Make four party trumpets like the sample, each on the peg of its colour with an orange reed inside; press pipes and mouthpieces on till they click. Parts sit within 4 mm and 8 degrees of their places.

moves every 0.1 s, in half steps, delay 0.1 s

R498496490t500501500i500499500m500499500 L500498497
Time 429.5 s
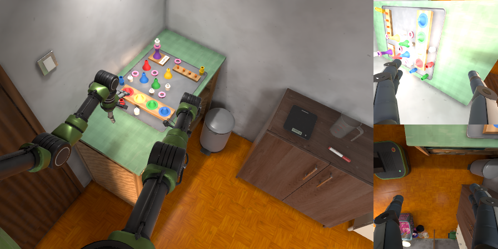C557 R513767397500600500540500592126t500425646i512574647m488574647e499680334 L440766444519588544465548419126t500575645i512426647m488426647e401711353

R505496491501504498500t500509500i500491500m500491500 L497498497
R516496493504510495500t500512500i500488500m500488500 L496498499
R534498494505520491500t500511500i500489500m500489500 L489498501500498500500
R551500493508530488500t500510499i500490499m500490499 L486498501
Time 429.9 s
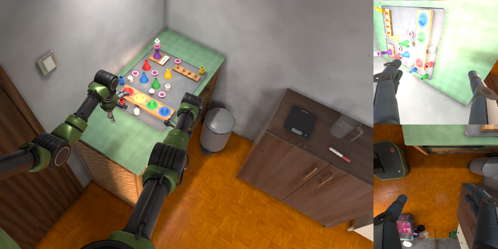C557 R515767397501600501543499590112t500435646i512564647m488564647e499681334 L439767444519588544465548419126t500575645i512426647m488426647e401711353

R565498492509538487500t500511500i500489500m500489500 L482496503500496500500
R570500489510544485500t500511500i500489500m500489500 L482496503500496500500
R571498487510546485500t500512500i500488500m500488500 L480496504500496500500
R570498483510546485500t500511500i500489500m500489500 L479498506500496500500
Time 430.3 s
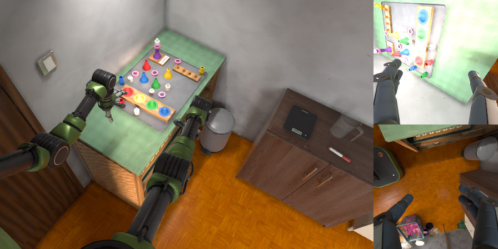C557 R526767397510599504562490578087t500447646i512551647m488551647e503688329 L437766445518588544467548419126t500575645i512426647m488426647e400711354

R569496480509546487500t500511500i500489500m500489500 L478498505500496500500
R568494476509546487500t500511500i500488500m500488500 L478498505500496500500
R567492473509546489500t500511500i500489500m500489500 L479498503502496501500
R564492468509548489500t500508499i500494499m500494499 L479498503502496501500
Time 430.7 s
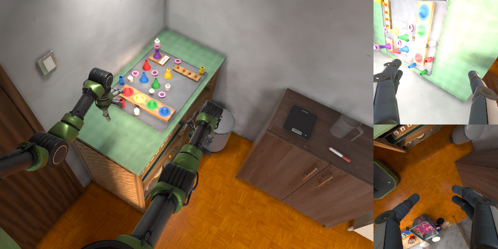C557 R538767394520598505580481558060t500461646i512538647m488538647e507694323 L433766446517588544469547418126t500575645i512426647m488426647e398711354

R563490466508548491500t500503500i500497500m500497500 L479498503500496500500
R559490464508548491500t500508498i500494499m500494499 L478498505500496500500
R556488461506548492500t500516496i500487498m500487498 L478498505500496500500
R553488456508548494500t500505499i500496499m500496499 L478498505501496498500
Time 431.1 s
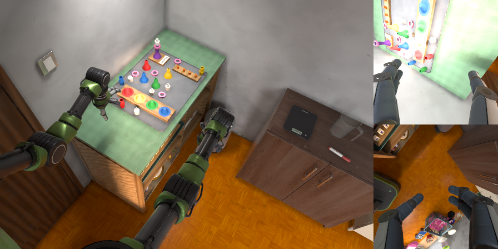C557 R550765389526596503591474532045t500469645i512531646m488531646e510701316 L429766447516588545470547417126t500575645i512426647m488426647e397711355

R550486453507548495500t500495502i500503501m500503501 L479496503501496498500
R547486451507548495500 L477496502500496500500
R543484450508548496500 L477498502500496500500
R540486447507548498500 L476498503500496500500
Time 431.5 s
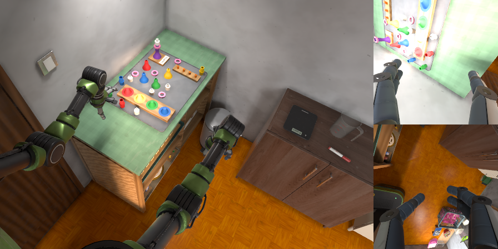C557 R559763381529596499596471503045t500469646i512531647m488531647e513706309 L426766448515588545473548417126t500575645i512426647m488426647e395712355

R537484444507548498500t500499500 L478498505500496500500
R534482445506548500500 L479498503500496500500
R528482442507548501500 L479498503500496500500
R526482441509548502500 L477498502500496500500
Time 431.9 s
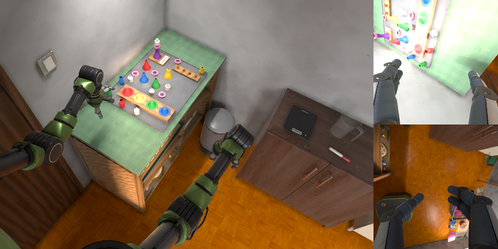C557 R565761372529596494592471475047t500467646i512531647m488531647e514712302 L422766449514588546475548416126t500575645i512426647m488426647e394712355

R521480439509548502500 L476498503502496501500
R518480439507548504500 L477498502502496501500
R513478438509548505500 L477498502500496500500
R511478438509548508500 L477496502500496500500
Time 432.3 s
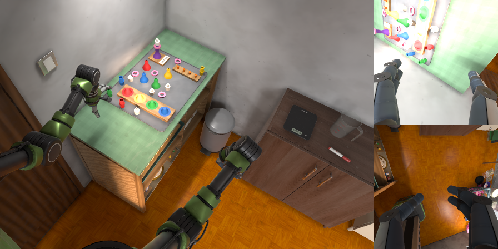C557 R569758362525596491581474448047t500467646i512531647m488531647e514717294 L419766450513588546476548415126t500575645i512426647m488426647e392712355

R506476437509548508500 L478496505500496500500
R502474436509546508500 L478498505500496500500
R498472438511546509500 L477498502500496500500
R492472438509546511500 L477498502500496500500
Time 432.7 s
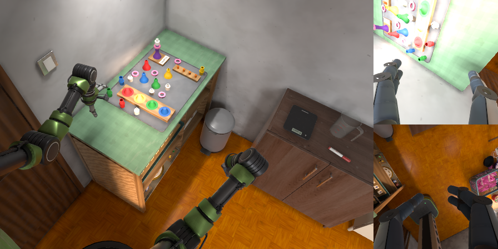C557 R570754351518598491564481426047t500467646i512531647m488531647e512721286 L415766451512588546478548415126t500575645i512426647m488426647e391712356

R489472438511546512500 L477498502500496500500
R485470440511546512500 L477498502500496500500
R482468440512544513500 L477498502500496500500
R480468443512542513500 L477498502500496500500
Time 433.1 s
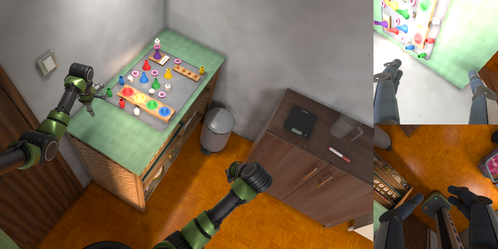C557 R568749341509599494542491410047t500467646i512531647m488531647e509725278 L411766452510588546480548414126t500575645i512426647m488426647e390712356

R479470453512536513500 L480498502
R481476463509530511500 L484498500
R485484474506520508500 L488498498500498500500
R492490485
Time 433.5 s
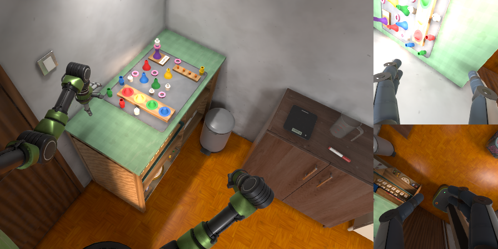C557 R564744333501600500523500403047t500467646i512531647m488531647e506729272 L408766452510588547482548414126t500575645i512426647m488426647e388712357

hold
hold
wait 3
R498498496 L498496496
hold
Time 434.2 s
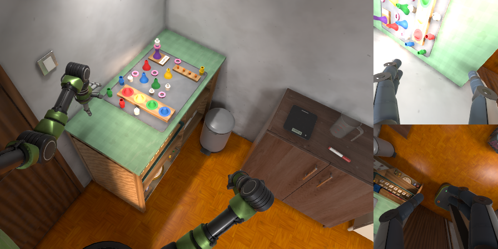C557 R564743332500600501520501402047t500467646i512531647m488531647e505729271 L408766452509588547482548414126t500575645i512426647m488426647e388712357

hold
hold
hold
B501496504
B503490510
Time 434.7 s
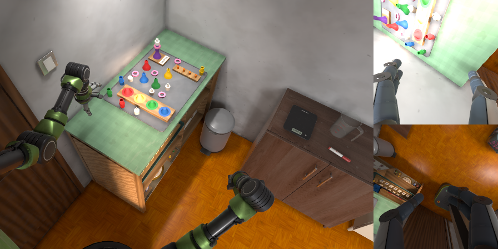C557 R564743332500600501520501402047t500467646i512531647m488531647e505729271 L408765452509588547482548414126t500575645i512426647m488426647e388712356

L500498497 B506483518
B509476524
L505498497502500501500 B511469531
B513463537
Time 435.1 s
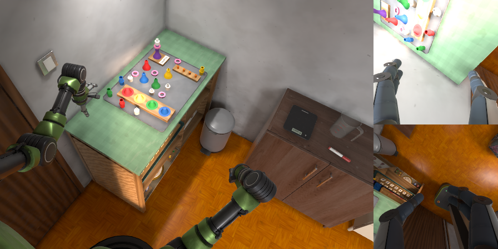C557 R567743340500600501526501403047t500467646i512531647m488531647e511729275 L404766451507588547488548413126t500575645i512426647m488426647e390712354

B515458543
B518453548
B520449553
B521445558
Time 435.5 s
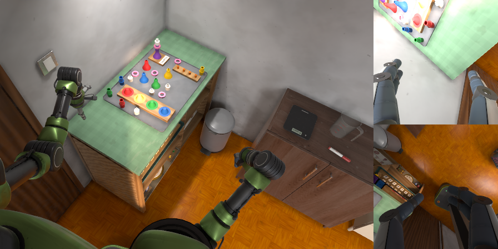C557 R575743359500600501539501408047t500467646i512531647m488531647e527729285 L398765446500588548499548412126t500575645i512426647m488426647e397712349

B522441562
B524438564
B525436566
B526434568
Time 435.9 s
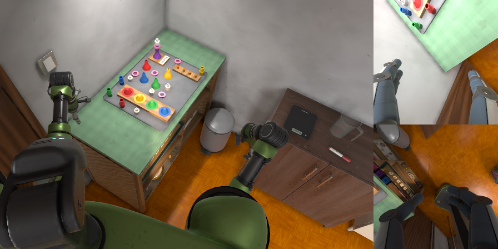C557 R580743386500600501555501417047t500467646i512531647m488531647e547729304 L391765439491588547516548414126t500575645i512426647m488426647e407712343

B526433569
B526433569
B526434569
B526435568
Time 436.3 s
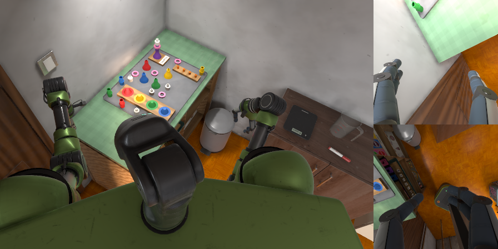C557 R581743417499600500571501430047t500467646i512531647m488531647e564729330 L385765430481588544533548419126t500575645i512426647m488426647e420712339

B525437565
B523440562
B522443559
B521447556
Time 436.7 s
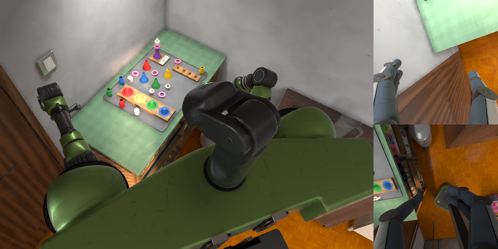C557 R576744445499600500583501445047t500467646i512531647m488531647e576729357 L380765420473588540548548427126t500575645i512426647m488426647e432712338

B519451551
B516456545
B514461540
R500496494 B511467534
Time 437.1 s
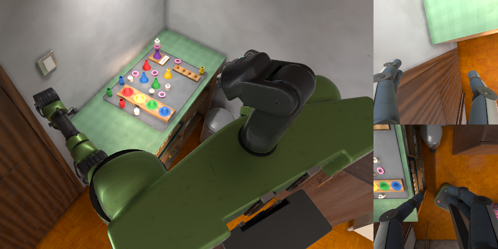C557 R568744466499600500591501458047t500467646i512531647m488531647e581729380 L378765412468588535558548434126t500575645i512426647m488426647e442712339

B509474527
B507480520
B505487514
B502493507
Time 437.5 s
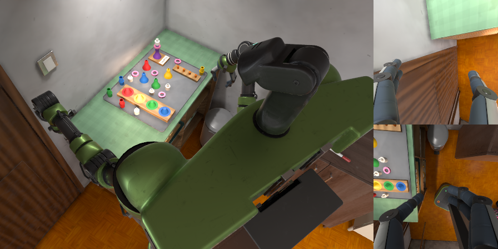C557 R563743476499600500594501465047t500467646i512531647m488531647e583729392 L378765408465588533563548439126t500575645i512426647m488426647e448712340

B502495506
B507490513
B514481525
B522471537
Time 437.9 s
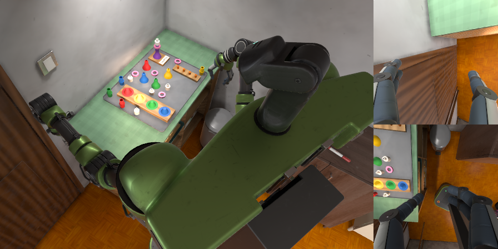C557 R558743479499600501595501468047t500467646i512531647m488531647e582729397 L376765404464588532565548442126t500575645i512426647m488426647e449712340

B528463547
B533457555
L503498505500500500500 B537453562
B540450567
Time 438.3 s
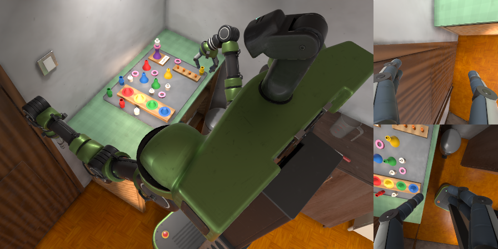C557 R540744500499600500598501482047t500467646i512531647m488531647e576729419 L370765399460588526573548451126t500575645i512426647m488426647e451712345

B541448569
B540449569
B539451567
B536454562
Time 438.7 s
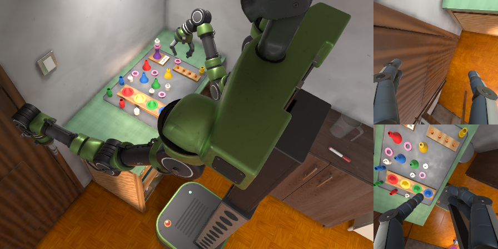C557 R509743520499600500600501503047t500467646i512531647m488531647e561729448 L363765387455588517582548468126t500575645i512426647m488426647e454712350

B532458555
B527465546
B520473535
B513482524
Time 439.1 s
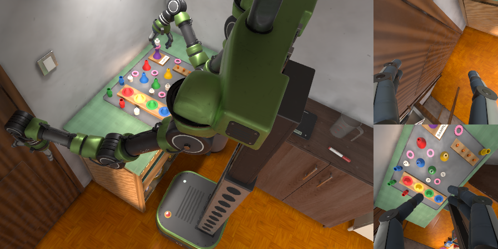C557 R483744533499600499598501518047t500467646i512531647m488531647e544729470 L359765379453588510586548481126t500575645i512426647m488426647e455712356

B506491512
hold
hold
hold
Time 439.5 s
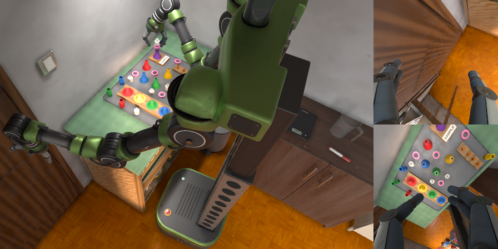C557 R477743533499600500598501521047t500467646i512531647m488531647e540729475 L359765375453588509586548484126t500575645i512426647m488426647e456713357

hold
hold
R500504503 L500502503
R503510500e499510502 L503508500e497508500
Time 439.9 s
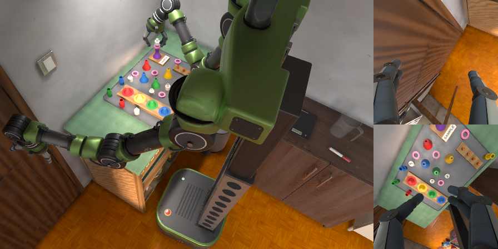C557 R477743533499600500598501521047t500467646i512531647m488531647e539729475 L359765376453588509586548483126t500575645i512426647m488426647e455712357

R505522497e499524502 L505522497e497524500
R504538495e499540502 L504540495e497538500
R503554497e498550499 L503556497e496546502
R501562498e498554499 L501562498e496548502
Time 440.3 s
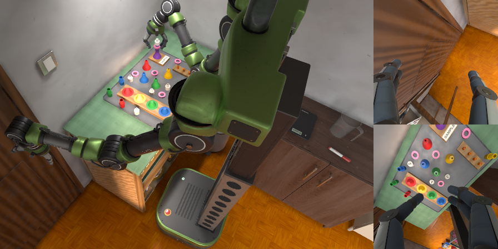C557 R478748533499600500598501521047t500467646i512531647m488531647e540733475 L359770376453588509586548483126t500575645i512426647m488426647e456716357

R500562500e498554499 L500560500e496550502
R500554500e499552502 L500552500e497550500
R501552498e499552502 L503550500e497550500
R504550498e499552502 L504550498e497550500
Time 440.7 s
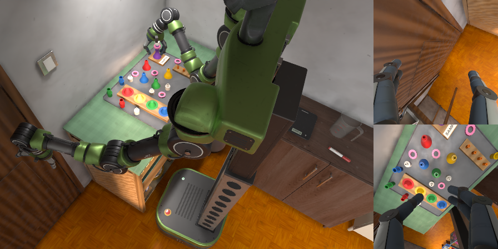C557 R477759533499600500598501521047t500467646i512531647m488531647e540742475 L359781376453588509586548483126t500575645i512426647m488426647e456725357

R504548498e497552503 L504550498e497550500
R501550498e497552503 L501550498e496550502
R501546498e496552505 L501546498e496550502
R501536498e495546506 L501536498e496546502
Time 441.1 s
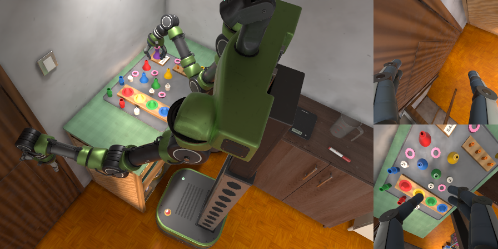C557 R478768533499600500598501521047t500467646i512531647m488531647e540751475 L359790376453588509586548483126t500575645i512426647m488426647e456734357

Re495530506 Le496528502
R501506498
hold
hold
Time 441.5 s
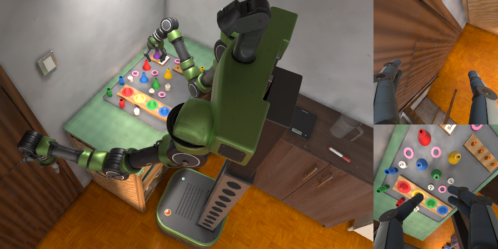C557 R477771533499600500598501521047t500467646i512531647m488531647e539757475 L359793376453588509586548483126t500575645i512426647m488426647e456740357

hold
hold
hold
R503516500
R503536500
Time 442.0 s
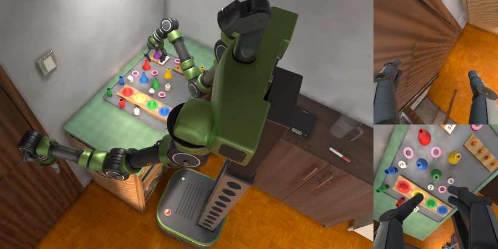C557 R477771533499600500598501521047t500467646i512531647m488531647e539757475 L359793376453588509586548483126t500575645i512426647m488426647e456740357

R501566498
R501590498500502500500
R500608497
R501614498
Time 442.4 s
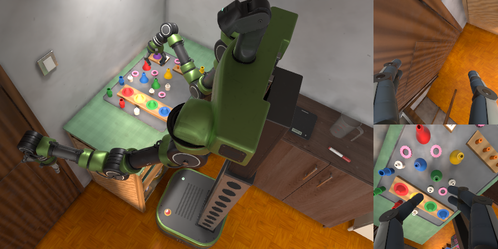C557 R477781533499600499598501521047t500467646i512531647m488531647e542759472 L359793376453588509586548483126t500575645i512426647m488426647e456740357

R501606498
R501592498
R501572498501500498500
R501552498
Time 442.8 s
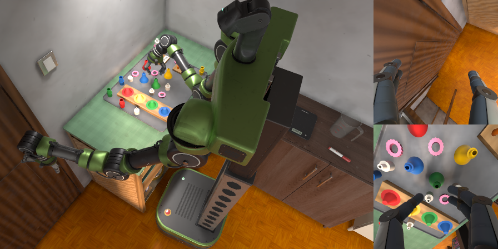C557 R477799533500600499598500520047t500467646i512531647m488531647e544760468 L359793376453588509586548483126t500575645i512426647m488426647e456740357

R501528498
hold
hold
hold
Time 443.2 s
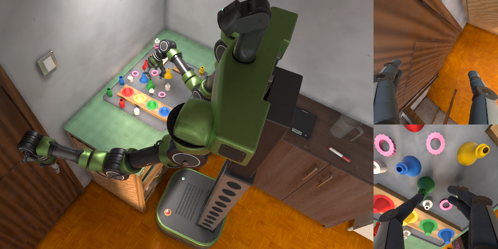C557 R477806533501600500598500520047t500467646i512531647m488531647e545760467 L359793376453588509586548483126t500575645i512426647m488426647e456740357

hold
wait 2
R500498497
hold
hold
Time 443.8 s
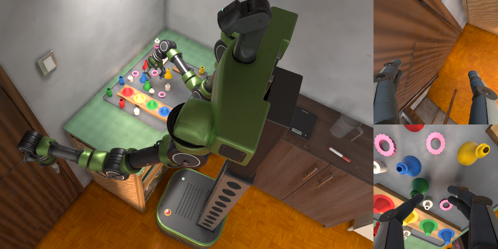C557 R477806533500600500598500520047t500467646i512531647m488531647e545760467 L359793376453588509586548483126t500575645i512426647m488426647e456740357

hold
R488486495
R472474490502502501500
R447474482
R434488476
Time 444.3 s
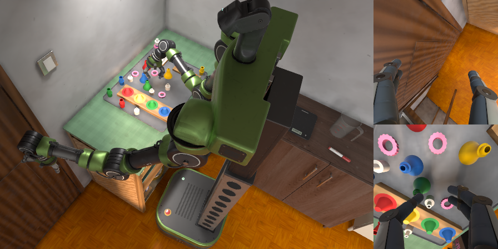C557 R475805532500600500598500520047t500467646i512531647m488531647e544760468 L359793376453588509586548483126t500575645i512426647m488426647e456740357

R442508479
R462522486
R484520494
hold
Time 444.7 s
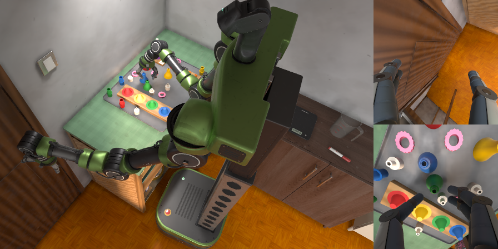C557 R465805529500600500598500520047t500467646i512531647m488531647e540759469 L359793376453588509586548483126t500575645i512426647m488426647e456740357

hold
hold
hold
hold
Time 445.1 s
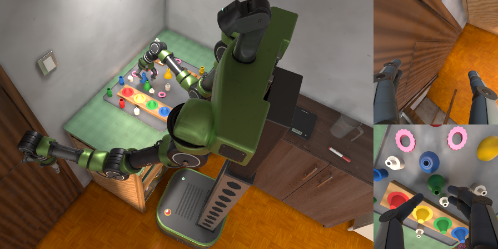C557 R464806529500600500598500520047t500467646i512531647m488531647e540759469 L359793376453588509586548483126t500575645i512426647m488426647e456740357

R501512498t500506500i500495500m500495500
R501526496499500502500
R501538496t500506500i500495500m500495500
R501538498t500506500i500495500m500495500
R503530500t500506500i500495500m500495500
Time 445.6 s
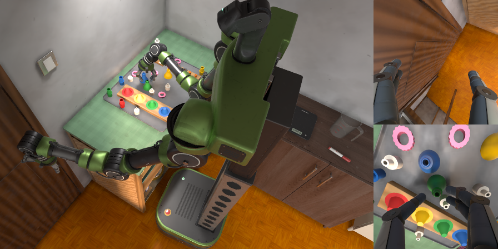C557 R464810529500600500598500520038t500472646i512527647m488527647e540759468 L359793376453588509586548483126t500575645i512426647m488426647e456740357

R503520500t500506500i500495500m500495500
Rt500506500i500495500m500495500
R501504498t500506500i500495500m500495500
Rt500506500i500495500m500495500
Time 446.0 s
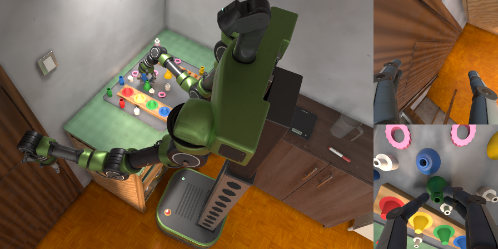C557 R464814529499600500598501520025t500479646i512522647m488522647e540759468 L359793376453588509586548483126t500575645i512426647m488426647e456740357

R501498498t500506500i500495500m500495500
R501496498t500504500i500494500m500495500
R501490498t500503499i500498499m500498499
R501474498t500506497i500496498m500496498
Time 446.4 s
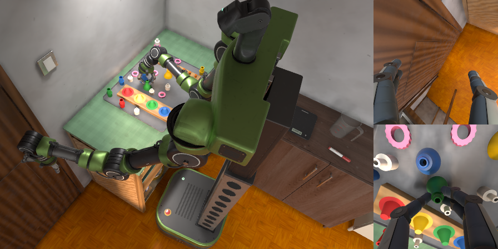C557 R464814529499600500598501520017t500484647i512518647m488518647e540759468 L359793376453588509586548483126t500575645i512426647m488426647e456740357

R504452493m500497498
R509426477
R515410452
R523414420
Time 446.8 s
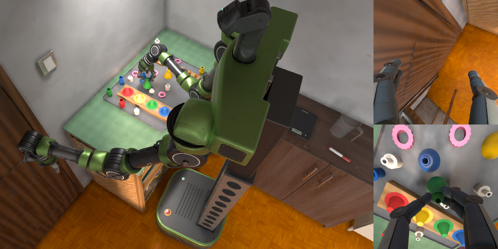C557 R465808527499600500598501520016t500485645i512518647m488518647e541760467 L359793376453588509586548483126t500575645i512426647m488426647e456740357

R531432395
R537460376
R536482371
R534504379
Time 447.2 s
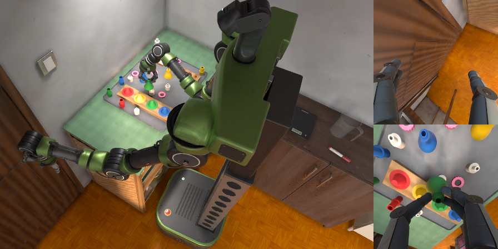C557 R469795512499600500598501520016t500485645i512518647m488518646e548762458 L359793375453588509586548483126t500575645i512426647m488426647e456740357

R530520397
R521532429
R513534456
R508524481
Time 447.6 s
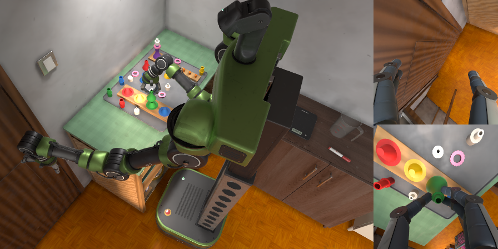C557 R474798493499600500598500520016t500485645i512518647m488518646e559764447 L359793375453588509586548483126t500575645i512426647m488426647e455740357

R504512493
hold
hold
hold
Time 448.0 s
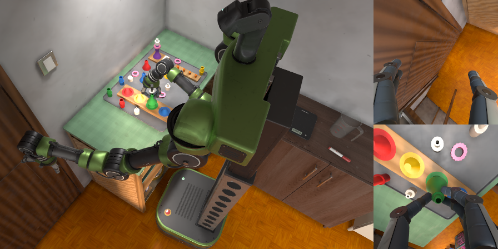C557 R474801491499600500598501520016t500485645i512518647m488518646e561764446 L359793376453588509586548483126t500575645i512426647m488426647e455740357

R503510500
R504522501
R504532501
R502534501
R500530500
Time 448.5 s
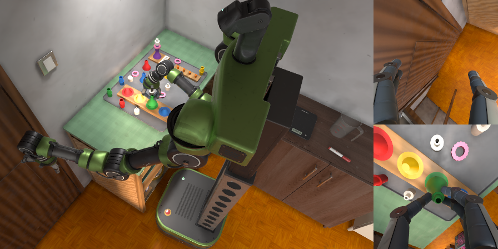C557 R475804491500600500598500520016t500485645i512518647m488518646e562764445 L359793375453588509586548483126t500575645i512426647m488426647e455740357

R500524500t500504499i500495498m500496499
R503516500
hold
hold
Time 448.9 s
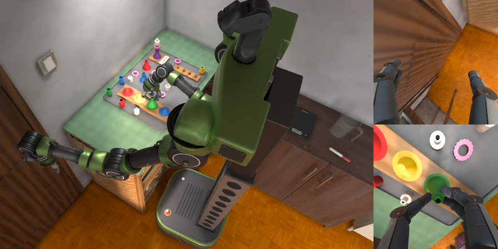C557 R474809491500600500598500520016t500485646i512518646m488518646e563764445 L359793375453588509586548483126t500575645i512426647m488426647e455740357

hold
Rt500503499i500497499m500497499
R501500498t500501500i500499500m500499500
Rt500499500i500501500m500501500
Rt500498500i500502500m500502500
R503496500t500497500i500503500m500504500
R502490501t500496500i500505500m500505500
